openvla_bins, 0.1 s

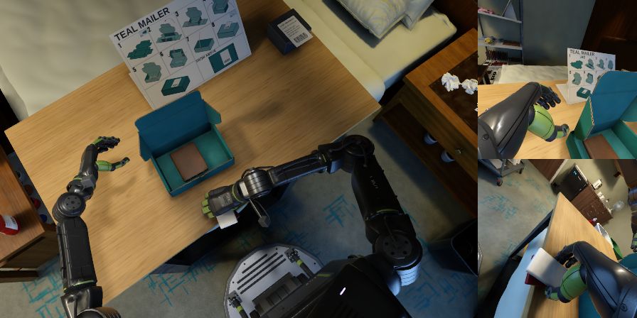R -54 156 1105, -7 19 98, -92 37 -14, 57, tips 15 10 124, 21 81 126, 4 82 126, -13 81 122, -28 72 109. L -346 -23 1008, 61 -25 75, 51 85 -13, 47, tips 15 -16 125, 21 -78 126, 4 -78 126, -13 -79 122, -27 -81 109. Base. Camera 1125, 1 -30 -95

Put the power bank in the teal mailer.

128 128 128 128 128 128 102 129 135 126 128 125 128 128 126 128 128 126 128 128 128 128 128 128 128 128 128 128 124 128 128 128 128 128 128 128 128 128 128 128 128 128 128 128 128 128 128
